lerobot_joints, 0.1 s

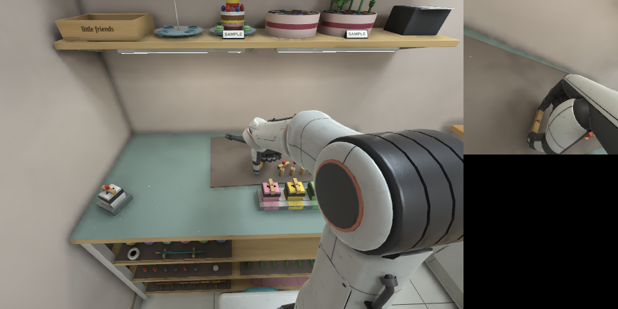R joints -7 6 118 -51 36 58, 624 9 29, 1 0 -100, 88 -48 1, 31, tips 21 30 177, 22 102 178, 9 61 101, -14 57 90, -30 56 81. Torso joints 326. Base. Camera 25 154 621, 75 -3 -66, -3 -100 0
{"j1.pos": -6.9, "j2.pos": 5.7, "j3.pos": 118.0, "j4.pos": -51.3, "j5.pos": 36.2, "j6.pos": 57.8, "grip.pos": 22, "thumb_x.pos": 20.9, "thumb_y.pos": 29.5, "thumb_z.pos": 176.6, "index_x.pos": 21.5, "index_y.pos": 101.9, "index_z.pos": 178.1, "middle_x.pos": 9.0, "middle_y.pos": 61.0, "middle_z.pos": 100.9, "ring_x.pos": -13.7, "ring_y.pos": 57.0, "ring_z.pos": 90.4, "little_x.pos": -29.6, "little_y.pos": 55.7, "little_z.pos": 81.5, "t1.pos": 326.3, "forward.pos": 0.0, "left.pos": 0.0, "turn_left.pos": 0.0}

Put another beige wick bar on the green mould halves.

{"j1.pos": -7.0, "j2.pos": 5.7, "j3.pos": 118.0, "j4.pos": -51.6, "j5.pos": 36.1, "j6.pos": 58.2, "grip.pos": 11, "thumb_x.pos": 21.9, "thumb_y.pos": 43.2, "thumb_z.pos": 174.7, "index_x.pos": 22.7, "index_y.pos": 89.1, "index_z.pos": 176.2, "middle_x.pos": 9.0, "middle_y.pos": 61.1, "middle_z.pos": 95.9, "ring_x.pos": -13.7, "ring_y.pos": 57.0, "ring_z.pos": 86.4, "little_x.pos": -28.6, "little_y.pos": 56.7, "little_z.pos": 77.5, "t1.pos": 326.3, "forward.pos": 0.1, "left.pos": 0.0, "turn_left.pos": 0.0}
